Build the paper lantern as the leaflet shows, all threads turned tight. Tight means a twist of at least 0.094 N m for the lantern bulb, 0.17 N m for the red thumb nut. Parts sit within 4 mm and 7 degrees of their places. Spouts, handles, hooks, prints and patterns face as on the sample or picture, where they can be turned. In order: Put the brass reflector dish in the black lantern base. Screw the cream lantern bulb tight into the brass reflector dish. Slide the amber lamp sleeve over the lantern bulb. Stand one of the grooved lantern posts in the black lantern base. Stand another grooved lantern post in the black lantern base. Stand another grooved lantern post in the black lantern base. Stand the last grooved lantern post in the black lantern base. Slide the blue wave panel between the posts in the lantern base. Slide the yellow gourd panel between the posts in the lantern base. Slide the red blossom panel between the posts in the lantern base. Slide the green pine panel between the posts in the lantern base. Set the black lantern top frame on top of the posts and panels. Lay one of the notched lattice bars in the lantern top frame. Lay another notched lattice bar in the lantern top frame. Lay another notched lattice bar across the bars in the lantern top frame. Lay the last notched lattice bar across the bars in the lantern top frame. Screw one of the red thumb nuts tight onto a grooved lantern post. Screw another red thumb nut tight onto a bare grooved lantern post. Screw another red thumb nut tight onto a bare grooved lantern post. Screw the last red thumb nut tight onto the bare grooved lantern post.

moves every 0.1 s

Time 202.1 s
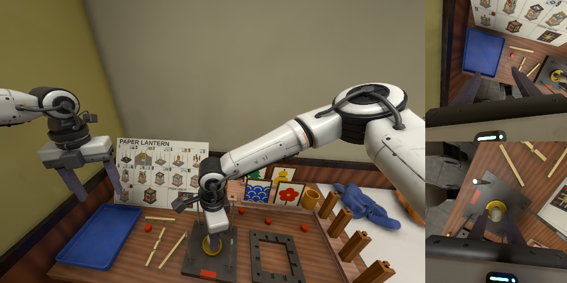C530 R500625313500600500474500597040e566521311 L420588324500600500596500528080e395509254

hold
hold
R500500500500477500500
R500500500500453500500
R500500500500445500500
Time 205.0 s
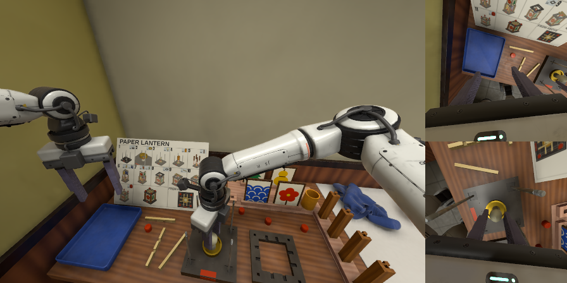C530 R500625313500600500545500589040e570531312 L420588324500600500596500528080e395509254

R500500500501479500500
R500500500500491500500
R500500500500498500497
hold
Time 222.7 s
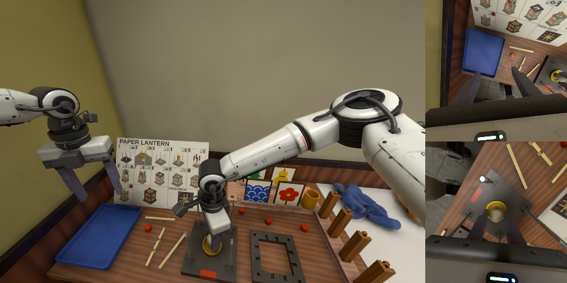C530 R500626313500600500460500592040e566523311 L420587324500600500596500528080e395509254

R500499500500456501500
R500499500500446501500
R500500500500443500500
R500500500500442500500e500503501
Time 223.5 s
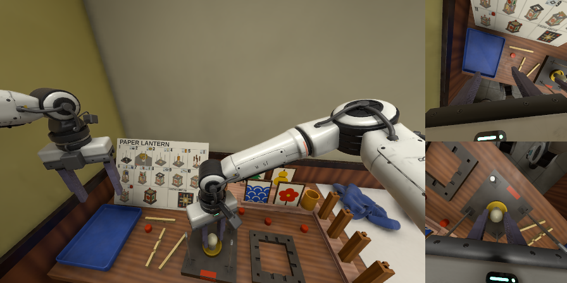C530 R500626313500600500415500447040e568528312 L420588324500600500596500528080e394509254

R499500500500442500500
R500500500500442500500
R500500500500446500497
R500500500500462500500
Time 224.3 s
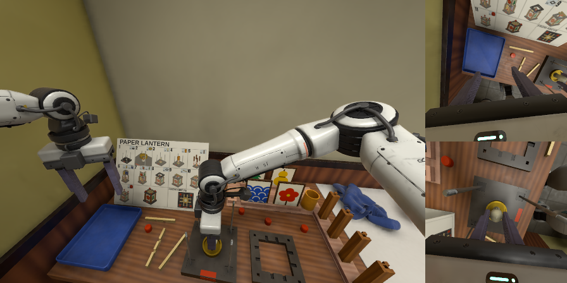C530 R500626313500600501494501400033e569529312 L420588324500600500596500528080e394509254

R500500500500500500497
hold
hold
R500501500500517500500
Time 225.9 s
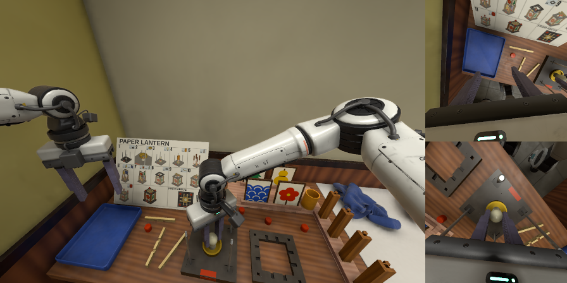C530 R500626313500600500411500455031e568527312 L420587324500600500596500528080e395509254

R500500500500538500500
R500500500500539500508
R500500500500539500500e497496500
R500500500500536500500
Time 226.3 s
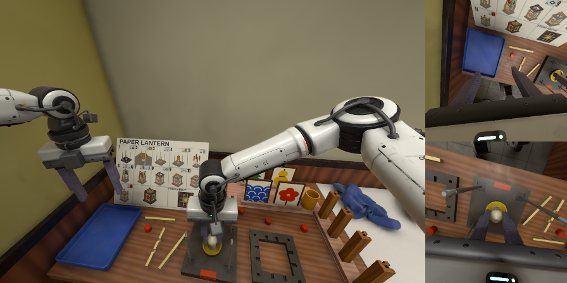C530 R500627313500600500401500512032e568527312 L420588324500600500596500528080e395509254

R500500500500522500500
R500500500500508500500
hold
hold
R500500500500502500507
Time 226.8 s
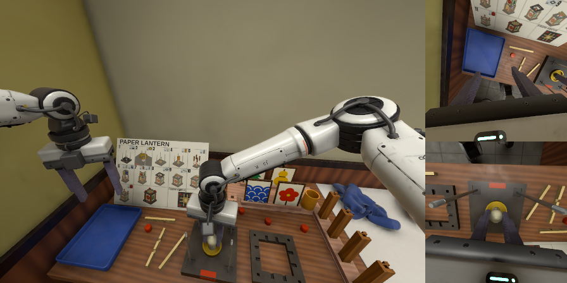C530 R500627313500600500403500525031e568527312 L420588324500600500596500528080e395509254

R500500500500503500500
R500500500500506500500
R500500501500511500500
R500500501500520500500
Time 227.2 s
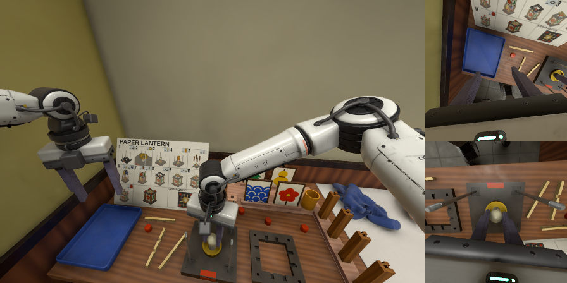C530 R500627313500600500406500534031e568527312 L420588324500600500596500528080e395509254

R500500500500526500500
R500500499500518499500
R500500500500507499500
hold
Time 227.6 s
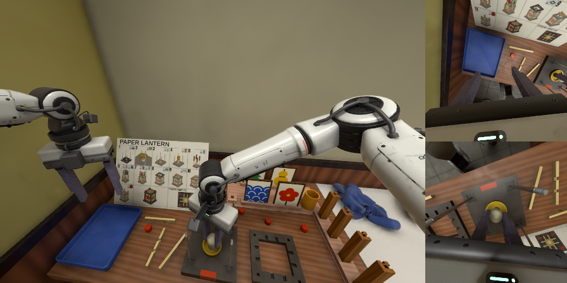C530 R500627313500600500417500556031e568527312 L420588324500600500596500528080e395509254

hold
R500500500500502500505
R500500500500504500500
R500500500500507500500
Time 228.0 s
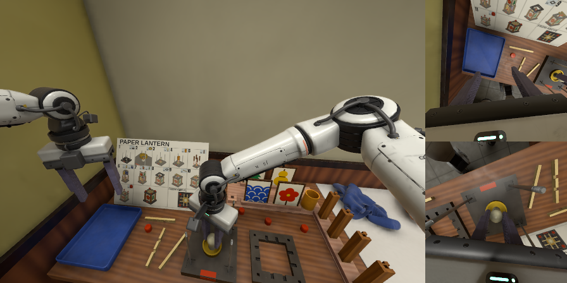C530 R500627313500600500419500559030e568527312 L420588324500600500596500528080e395509254

R500500500500511500500
R500500500500520500500e497495499
R500500500500527499500
R500500500500519499500
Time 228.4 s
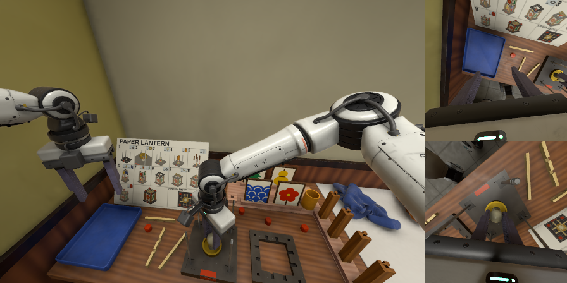C530 R500626313501600500440500580030e567525312 L420588324500600500596500528080e395509254

hold
R500500500
R500500500500501501500
hold
R500500500500502501500
R500500500500504501500
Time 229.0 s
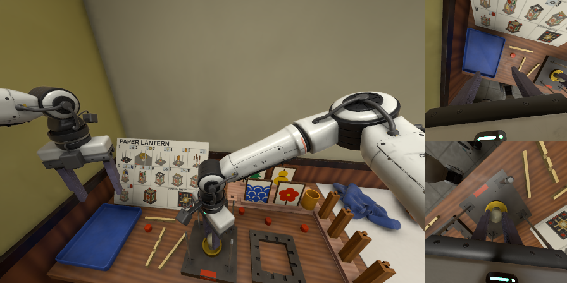C530 R500627313501600500442501581030e566525312 L420588324500600500596500528080e395509254

R500500500501507501500
R500500500501511501500
R500500500500519500500
R500499500500525500500
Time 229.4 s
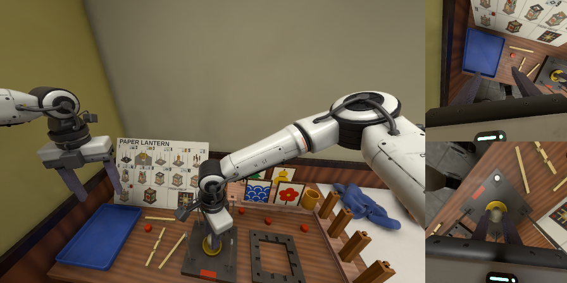C530 R500627313501600500457501590030e566525312 L420588324500600500596500528080e395509254

R499499500501518501500
hold
hold
R499498500500501501514
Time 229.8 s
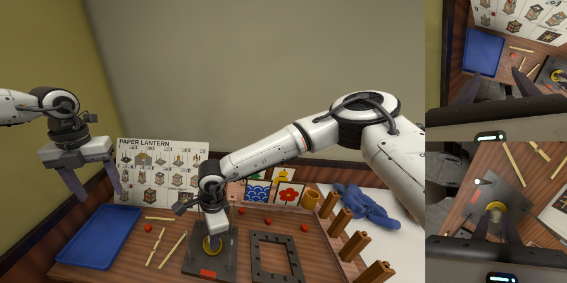C530 R500627313501600500471500596030e566524312 L420588324500600500596500528080e395509254

hold
R499497500
hold
hold
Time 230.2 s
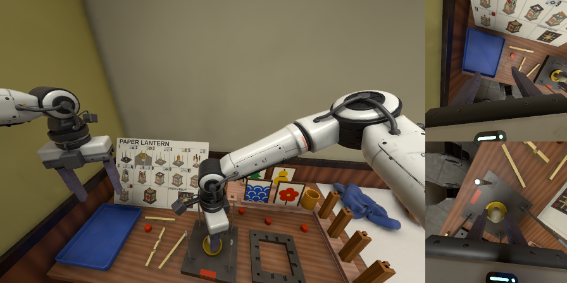C530 R500626313500600500471500596044e567524312 L420588324500600500596500528080e395509254

hold
hold
hold
R501487500
R505475503500500500523
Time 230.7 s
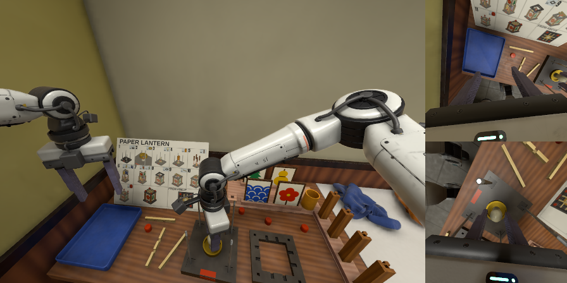C530 R500624313500600500471500596044e568523311 L420588324500600500596500528080e395509254

R517473513501497500500
R530476523500493500500
R536479528499491500500
R537481529500492499500
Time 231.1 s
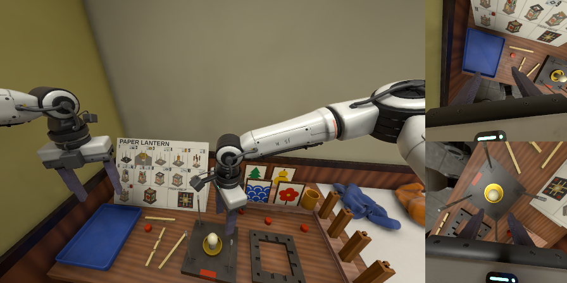C530 R511612322499600500463500593067e581519308 L420588324500600500596500528080e394509254

R538482530500492499500e529495488
R538482529500492500500
R539482528500492500500
R540484527500491499500
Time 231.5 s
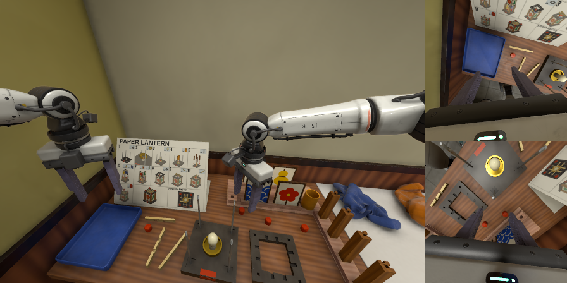C530 R528604334499600500452500588067e594518302 L420587324500600500596500528080e394509254

R542486525501491499500
R543487523501491499500
R545489521500491500500
R547492519500491500500e519502487
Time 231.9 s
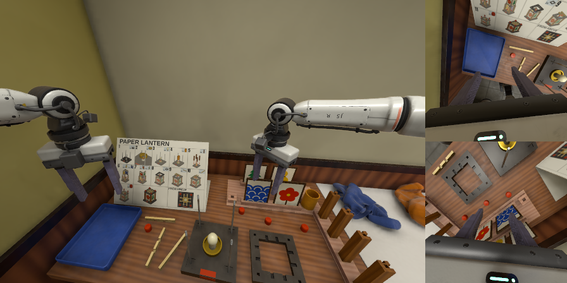C530 R548598345499600500440500580067e604521296 L420587324500600500596500528080e395509254

R548495516500491499500
R548496513501491499500
R550498511501491499500
R551500509500491500500
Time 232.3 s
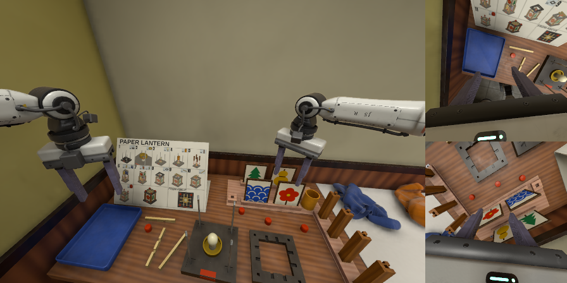C530 R570597351500600500430500571067e613523290 L420588324500600500596500528080e394509254

R551502508500491499500
R550503507500491499500
R549507506500490499500
R545515506501490500500
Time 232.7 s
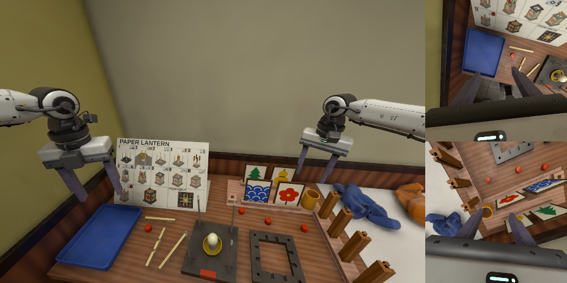C530 R592598354500600500420500560067e619528285 L420588324500600500596500528080e395509254

R532529505e505508496
R518540503500498499500
R507539501
R501531501
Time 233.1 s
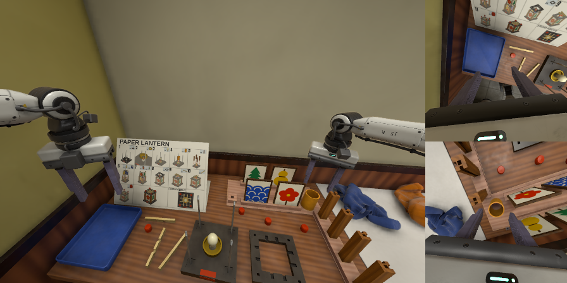C530 R602614356500600500417500556067e620532284 L420588324500600500596500528080e394509254

R500517500e501510500
Re502506498
hold
hold
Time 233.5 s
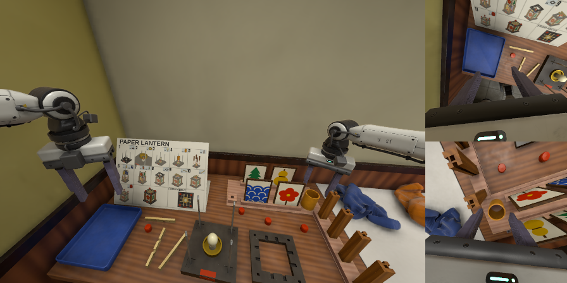C530 R602618356500600500417500556067e620534285 L420588324500600500596500528080e394509254

R499511500
R499522501
R499525501
R500522500
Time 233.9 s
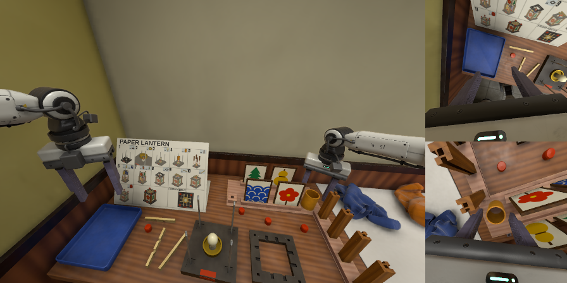C530 R602626356500600500417500556067e619536286 L420588324500600500596500528080e394509254

R500513500
R500504500
hold
R500500500500500500497
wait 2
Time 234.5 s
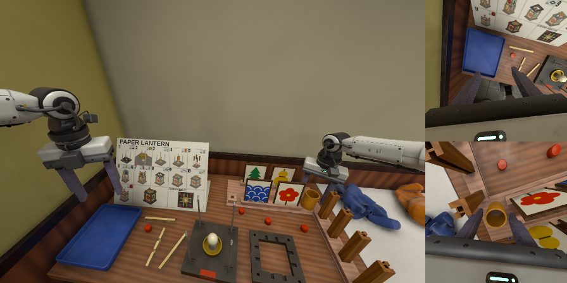C530 R602629356500600500417500556067e618538287 L420588324500600500596500528080e395509254

R500500500500500500496
hold
R500500500500500500497
hold
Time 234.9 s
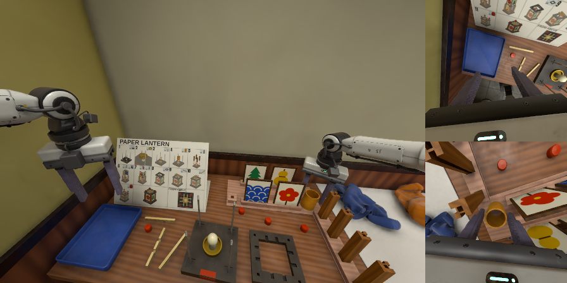C530 R602629356500600500417500556060e618538287 L420588324500600500596500528080e395509254

R500500500500500500497
hold
R500500500500500500497
hold
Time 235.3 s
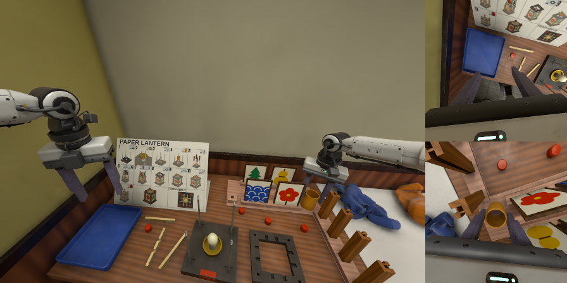C530 R602629356500600500417500556054e618538287 L420588324500600500596500528080e395509254

R500500500500500500497
hold
R500500500500500500497
hold
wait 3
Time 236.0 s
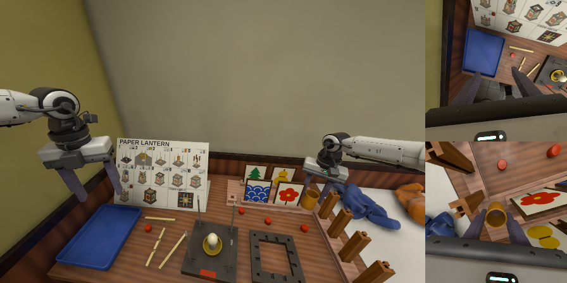C530 R602629356500600500417500556050e618538287 L420588324500600500596500528080e395509254

R500488500
R500476500
R500470500
R500470500
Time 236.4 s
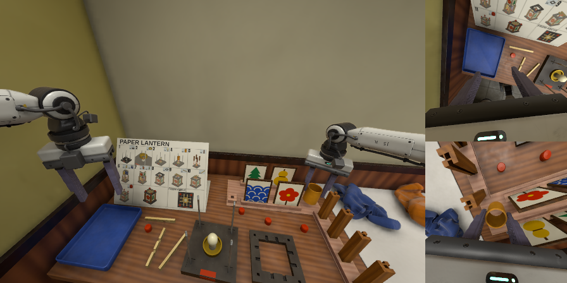C530 R602619356500600500417500556050e620535285 L420588324500600500596500528080e395509254

R500470499
R500470499
R500470500
R499471500e500490497
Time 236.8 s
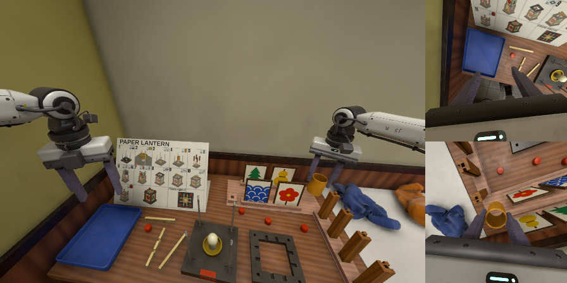C530 R602605356500600500417500556050e621533283 L420588324500600500596500528080e394509254

R497471498
R494471495
R487473490500499500500
R480476484500497500500
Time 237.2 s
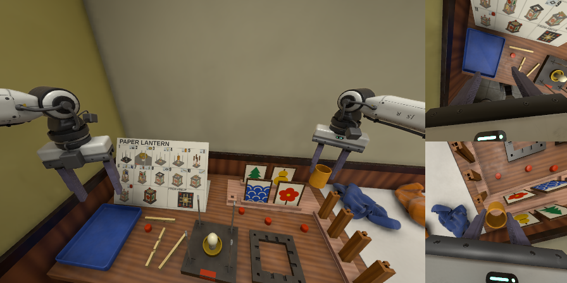C530 R597593352500600501416500555050e621529282 L420588324500600500596500528080e394509254

R470482476500496500500
R463488470500495500500
R460492467499495500500
R459493467499495500500e502496496
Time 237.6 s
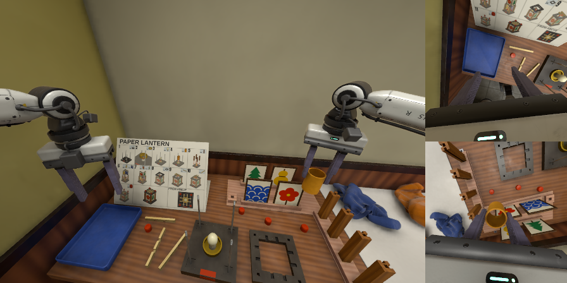C530 R581587339501600501412500548050e624529278 L420588324500600500596500528080e395509254

R458494469499494501500e498493501
R456496470499494501500e495492505
R454498472499495501500
R453500474499495501500
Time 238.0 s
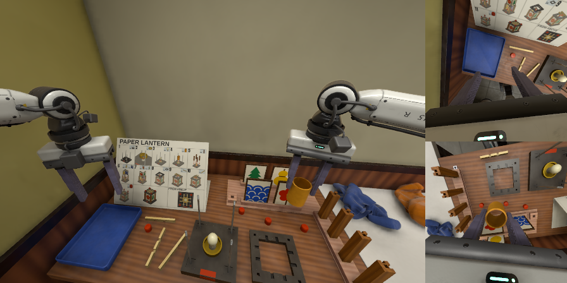C530 R562585326501600501409500541050e622525280 L420588324500600500596500528080e395509254

R452503477499495501500
R451505480499495501500
R450507482499494501500e472484524
R450510485500494500500
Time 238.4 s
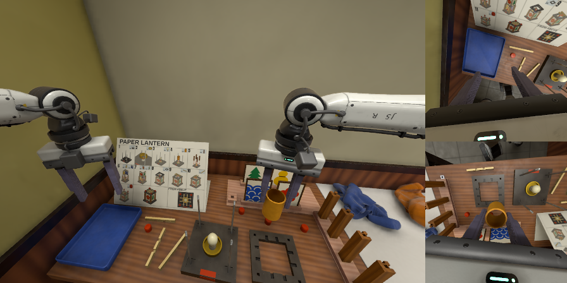C530 R540588317501600500405501533050e612519290 L420588324500600500596500528080e395509254

R450511488500495500500
R449513490500495501500
R449514492500495502500
R450514493500495501500e455495521
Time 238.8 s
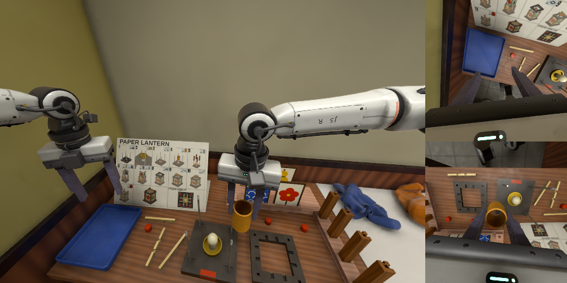C530 R517594313501600501403501525050e593516301 L420588324500600500596500528080e395509254

R450515493500495501500e451498519
R453516493500495501500e454501515
R467519495500497501500
R483521498
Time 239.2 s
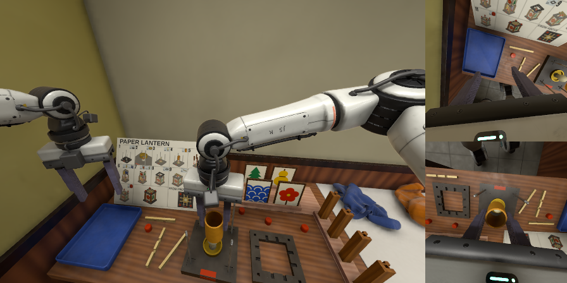C530 R500602310501600500402501520050e574516308 L420588324500600500596500528080e395509254

R493513500500499501500
R499504501
R500500501
R500500500
